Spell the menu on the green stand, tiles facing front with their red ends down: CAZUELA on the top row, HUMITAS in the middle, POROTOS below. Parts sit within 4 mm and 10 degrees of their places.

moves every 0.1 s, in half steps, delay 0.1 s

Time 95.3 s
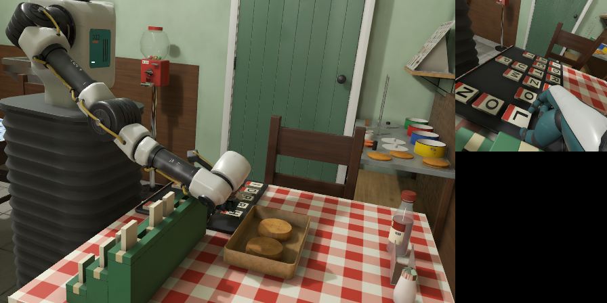C517 R496619487468594513532498595019t516521624i515567625m506544569r490540561l479540555e434557477

R536440483493500479500t500508498i501492498m500500497l500500498
R547432468491502470500t501508499m500500497r500501497l500501498
R548428451490502464500m500500497l500501498
R541428441489502461500i501492498m500501498
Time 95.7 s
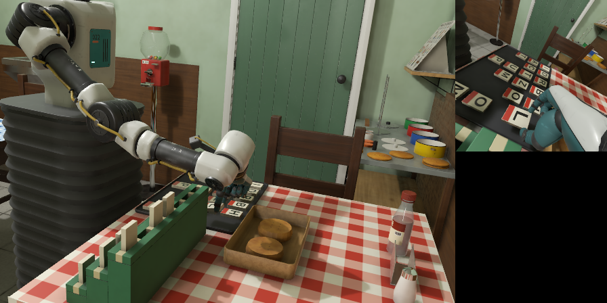C517 R505607481485599508533498594020t516520624i515567625m507544565r491541558l479541553e434557476

R529430434489500461500r499501499l500501499
R514432433489500461500
R495432428488500463500
R477430422488500463500
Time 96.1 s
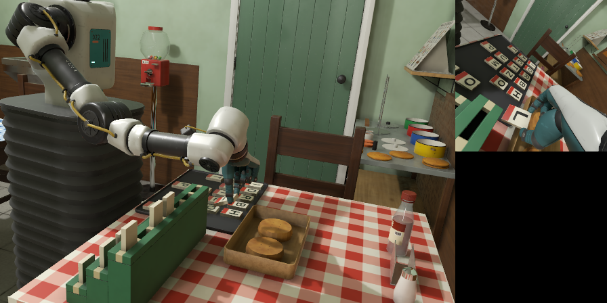C517 R510594467511599501532496595020t516521625i515567625m507545564r490542557l478542552e429559470

R463428418488498463500
R450430418490498464500t501511498i501491498r500501499
R442432422489498466500t501513497i501489497m500500499
R436434425489498466500t501515497i502487497l500500499
